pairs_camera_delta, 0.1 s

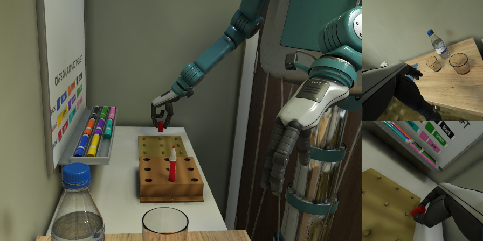R -77 15 1270, -6 95 30, -99 -9 8, 5, tips 15 31 124, 16 59 126, 6 43 70. L 161 73 502, -6 95 30, 66 -19 72, 96, tips 15 12 123, 21 -106 124, 4 -106 125. Base. Camera 466, 6 -95 -30

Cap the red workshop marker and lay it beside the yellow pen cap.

R: position x=+6 y=-28 z=-37 rotation rx=+0.1 ry=-2.0 rz=-0.6 grip=-5 thumb thumb_x=+2 thumb_y=+13 thumb_z=-4 index index_x=+2 index_y=-14 index_z=-5 middle middle_x=+0 middle_y=+0 middle_z=-2 | L: position x=+0 y=+0 z=+0 | base forward=+0 left=+0 turn_left=+0.0
